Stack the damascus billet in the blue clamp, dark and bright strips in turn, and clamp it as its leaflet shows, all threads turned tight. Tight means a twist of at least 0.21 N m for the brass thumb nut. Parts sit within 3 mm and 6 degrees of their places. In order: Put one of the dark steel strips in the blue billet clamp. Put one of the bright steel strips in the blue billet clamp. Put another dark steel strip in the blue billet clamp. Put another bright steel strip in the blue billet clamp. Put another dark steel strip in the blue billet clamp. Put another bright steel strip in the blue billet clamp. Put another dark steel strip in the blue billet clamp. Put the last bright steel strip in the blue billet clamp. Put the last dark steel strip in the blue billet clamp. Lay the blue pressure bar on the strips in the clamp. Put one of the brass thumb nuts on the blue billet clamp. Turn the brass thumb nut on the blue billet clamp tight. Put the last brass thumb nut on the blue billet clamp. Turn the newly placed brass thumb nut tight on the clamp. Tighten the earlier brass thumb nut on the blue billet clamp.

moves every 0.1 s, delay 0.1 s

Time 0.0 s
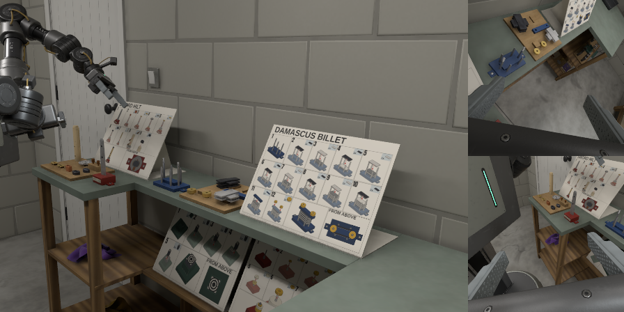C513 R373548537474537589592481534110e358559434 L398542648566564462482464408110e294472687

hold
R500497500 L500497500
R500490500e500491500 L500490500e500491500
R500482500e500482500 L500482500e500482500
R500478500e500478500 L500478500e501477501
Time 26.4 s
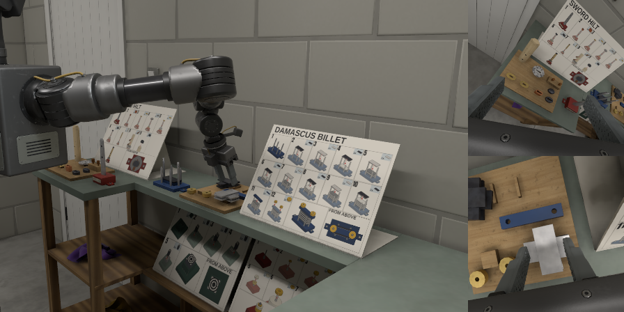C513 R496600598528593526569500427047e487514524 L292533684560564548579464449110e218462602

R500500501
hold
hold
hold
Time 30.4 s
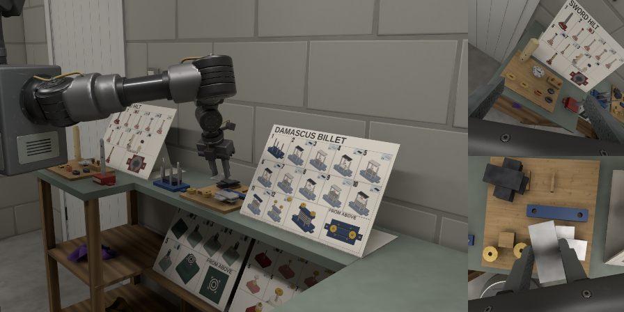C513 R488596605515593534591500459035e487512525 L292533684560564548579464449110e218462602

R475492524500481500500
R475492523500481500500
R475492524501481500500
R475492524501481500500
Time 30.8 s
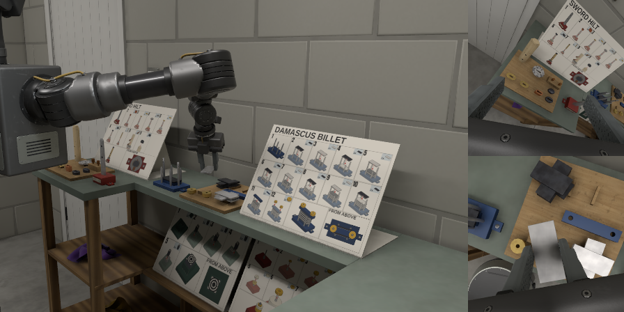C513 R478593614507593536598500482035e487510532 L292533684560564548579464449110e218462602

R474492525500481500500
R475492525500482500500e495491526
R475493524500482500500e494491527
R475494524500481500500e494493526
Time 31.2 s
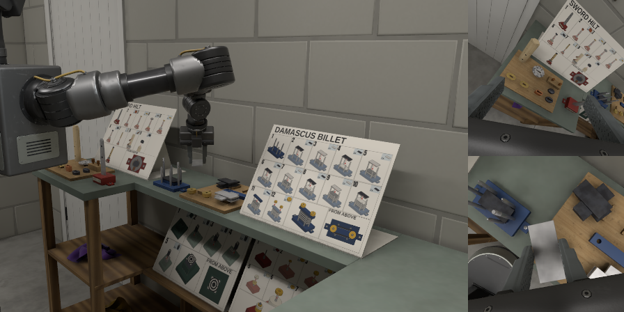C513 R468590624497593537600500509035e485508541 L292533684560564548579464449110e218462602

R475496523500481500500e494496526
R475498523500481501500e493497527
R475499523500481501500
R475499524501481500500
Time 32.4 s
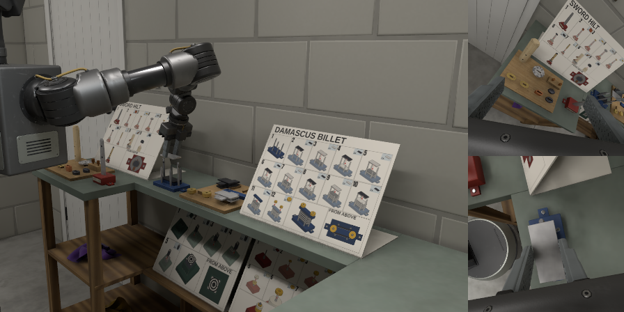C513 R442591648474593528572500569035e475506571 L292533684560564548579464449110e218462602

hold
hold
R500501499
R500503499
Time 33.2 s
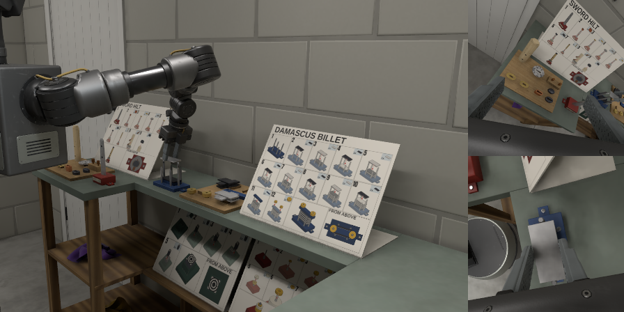C513 R442594648474593526572500570035e475508573 L292533684560564548579464449110e218462602

R500524499
R501526499e501513503
R501525500
R500523500
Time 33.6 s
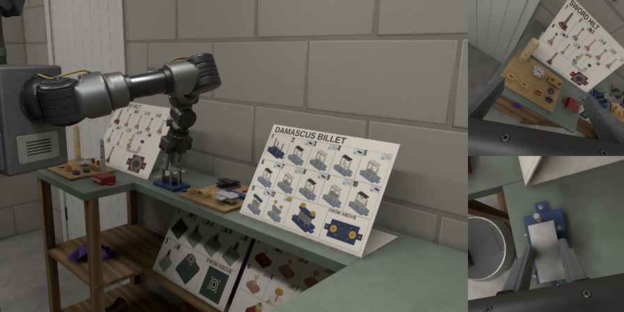C513 R442605648474593526572500570035e475515575 L292533684560564548579464449110e218462602

R500515500
R500509499
hold
hold
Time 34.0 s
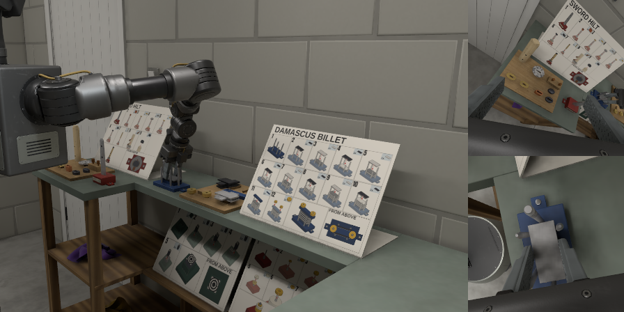C513 R442611648474593526572500570035e475518576 L292533684560564548579464449110e218462602

R499500500
hold
R500500500500500500512
R500500500
hold
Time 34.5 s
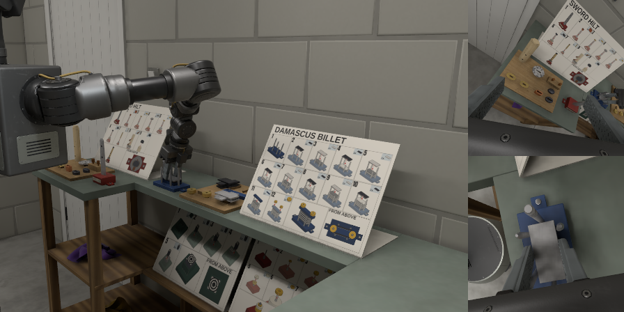C513 R442611648474593526572500570035e475519576 L292533684560564548579464449110e218462602

hold
hold
hold
R500493500
R500485500
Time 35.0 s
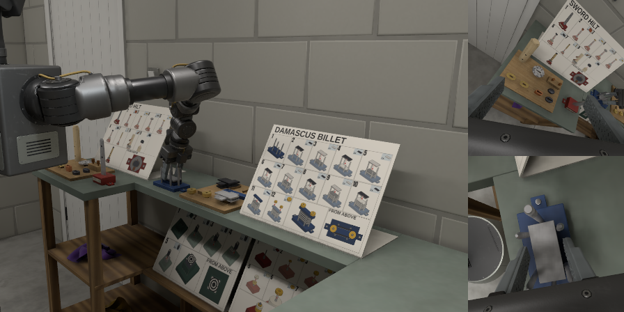C513 R442611648474593526572500570047e475519576 L292533684560564548579464449110e218462602

R500473500
R500464499
R505460499501501501500
R513463499501502501500
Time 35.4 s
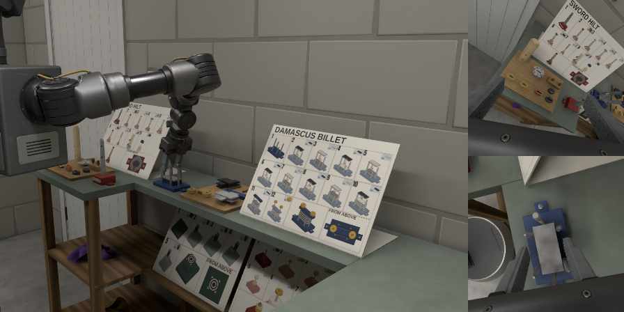C513 R442601648474593527572500570047e476512574 L292533684560564548579464449110e218462602

R527475497501503501500
R539485496502505502500
R550495494502507502500
R554501494503507502500e509504481
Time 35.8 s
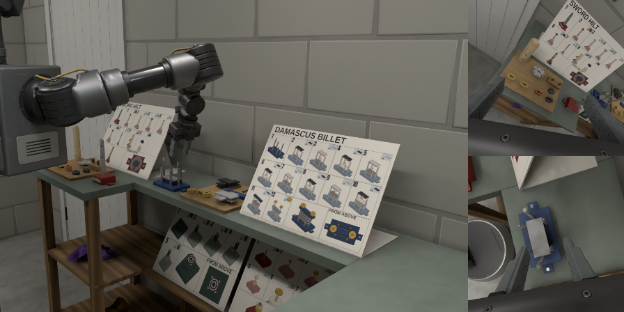C513 R452589647474592530575500566047e478507566 L292533684560564548579464449110e218462602

R554508495503507502500
R553512495503507502500
R552515494503507501500
R551515495504507501500
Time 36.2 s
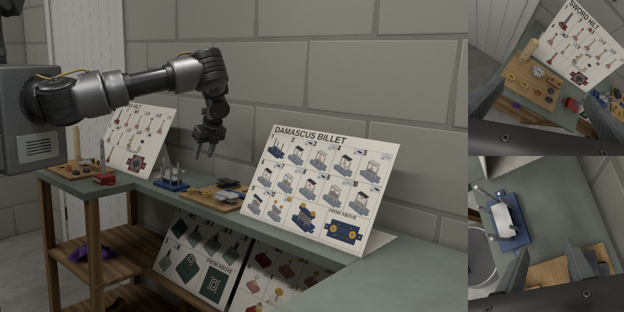C513 R477592645474589537582500557047e482512559 L292533684560564548579464449110e218462602

R542518495503507501500
R532520496503506501500
R518518498502505501500
R507513500502503500500
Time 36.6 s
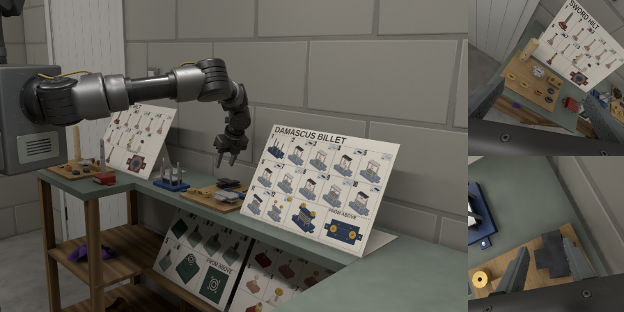C513 R492599643476587542587500550047e483518558 L292533684560564548579464449110e218462602

R501507500501502500500
hold
R499500500
hold
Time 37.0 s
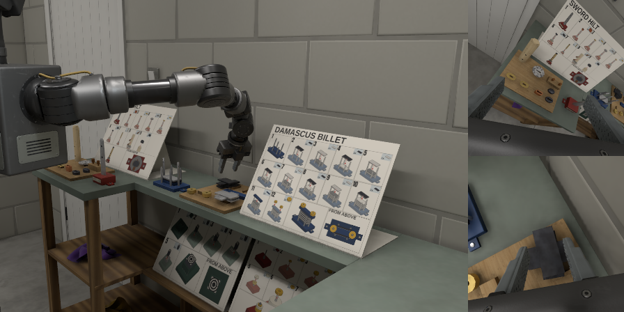C513 R494603643477586545588499547047e484521557 L292533684560564548579464449110e218462602

hold
hold
R499505502502497501500
R498510503503495502500
R498517503503496502500
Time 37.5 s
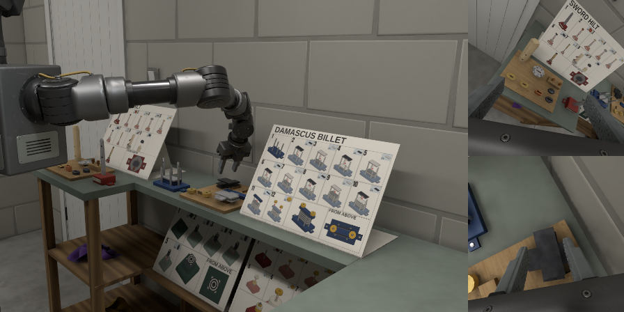C513 R494604643475586545587499549047e484521557 L292533684560564548579464449110e218462602

R498519502502497502500
R499516501
R499509500
R500504500
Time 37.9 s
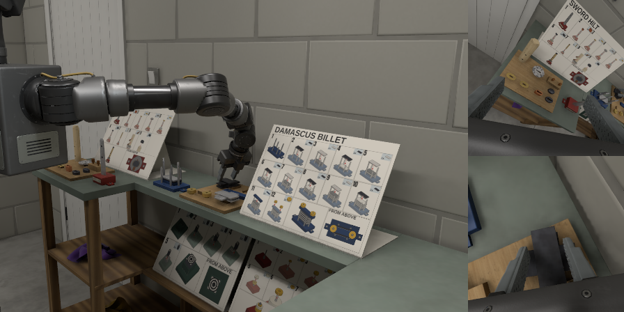C513 R493611644471584546585500553047e484527559 L292533684560564548579464449110e218462602

hold
R500500500
hold
R500500500500500500460
R500500500500500500460
R500500500500500500460
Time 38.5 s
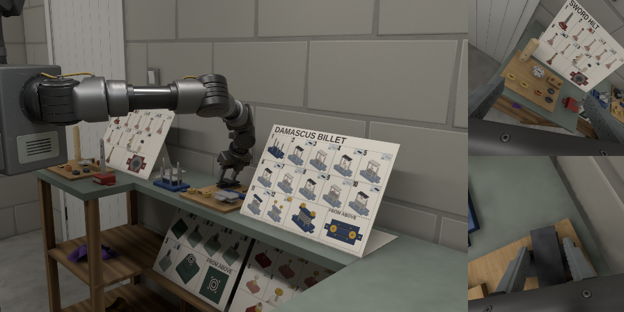C513 R493611644471584546585500553047e484527559 L292533684560564548579464449110e218462602

R500500500500500500460
hold
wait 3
R500496500
R499489500500499500500
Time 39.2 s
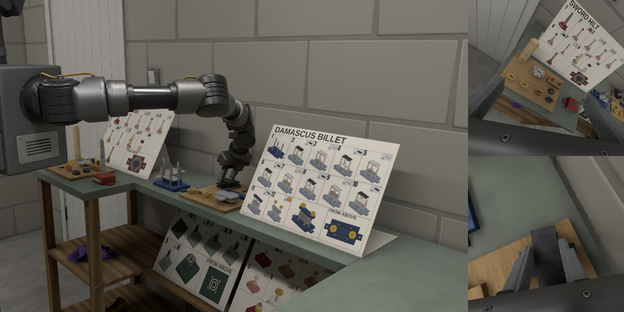C513 R493611644471584546585500553035e484527559 L292533684560564548579464449110e218462602

R496478500500498500500
R490469501500497500500
R478465502500496500500
R467466503500495500500
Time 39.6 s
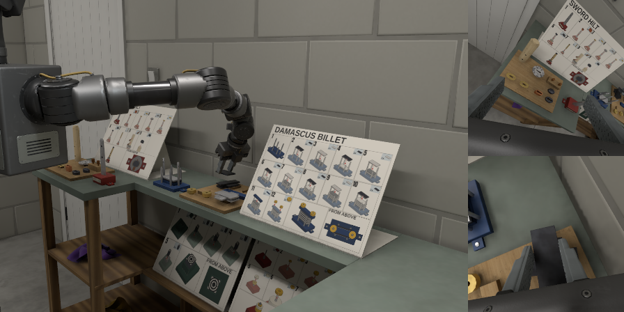C513 R489600645470584545583500556035e484520557 L292533684560564548579464449110e218462602

R457469504500494500500
R452475504500494500500
R447481505500495500500
R446487505500495501500e496489506
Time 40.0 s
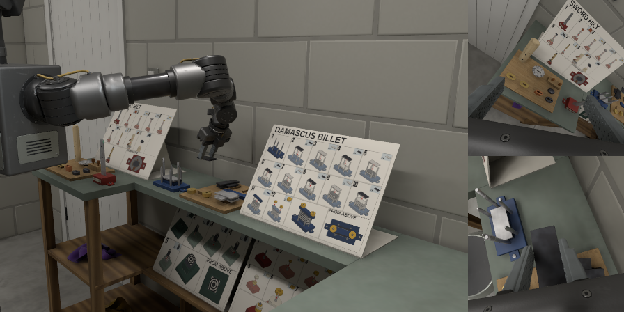C513 R472590646467584543579499561035e484514555 L292533684560564548579464449110e218462602

R444493506500494501500
R446498505500495500500
R453503505500496500500
R463506504500497501500
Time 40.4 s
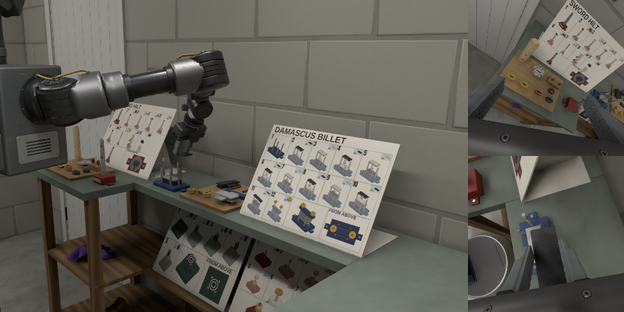C513 R449588648464584540574499567035e482511559 L292533684560564548579464449110e218462602

R478507502500498501500
R491507500
R498504500
R499501500500499500500
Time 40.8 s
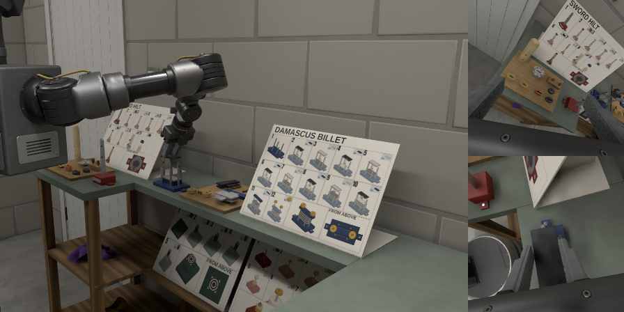C513 R441591649463584539573500569035e481513563 L292533684560564548579464449110e218462602

hold
hold
R501501500
R501503500
